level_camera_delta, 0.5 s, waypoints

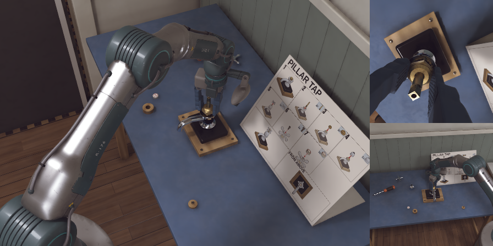R 84 1061 946, 0 100 0, 94 0 -33, 36. Base. Camera 2000, -1 77 64, 100 1 0

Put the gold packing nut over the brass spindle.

R500500498500499500516 B500500500
